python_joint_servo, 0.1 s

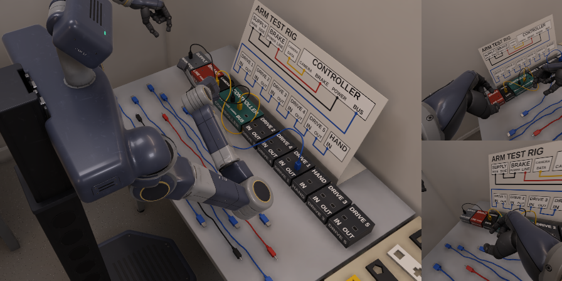R joints 14 55 -76 110 28 -65 94, 409 160 171, -9 71 -70, 99 14 0, 15, tips 15 26 125, 15 68 125, 7 43 74, -10 40 66, -21 39 59. L joints 88 66 -41 111 94 -92 12, 394 342 296, 14 -35 -92, -97 11 -19, 14, tips 15 -26 124, 15 -68 125, 7 -43 74, -10 -40 66, -21 -39 59. Torso joints 537. Base. Camera -115 -774 1117, 35 57 -74, 85 -53 0
right.servo_j([0.246, 0.959, -1.329, 1.922, 0.491, -1.129, 1.648])
right.gripper.move(0.015)
right.move_thumb(0.015, 0.026, 0.125)
right.move_index(0.015, 0.068, 0.125)
right.move_middle(0.007, 0.043, 0.074)
right.move_ring(-0.010, 0.040, 0.066)
right.move_little(-0.021, 0.039, 0.059)
left.servo_j([1.538, 1.155, -0.718, 1.939, 1.635, -1.608, 0.216])
left.gripper.move(0.014)
left.move_thumb(0.015, -0.026, 0.124)
left.move_index(0.015, -0.068, 0.125)
left.move_middle(0.007, -0.043, 0.074)
left.move_ring(-0.010, -0.040, 0.066)
left.move_little(-0.021, -0.039, 0.059)
torso.move(0.537)
base.move(0.000, 0.000, 0.000)

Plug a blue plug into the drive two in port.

right.servo_j([0.153, 0.917, -1.368, 1.844, 0.351, -1.135, 1.746])
right.move_thumb(0.015, 0.025, 0.125)
right.move_middle(0.006, 0.044, 0.073)
left.servo_j([1.559, 1.278, -0.707, 1.766, 1.669, -1.715, 0.210])
left.move_little(-0.021, -0.039, 0.060)
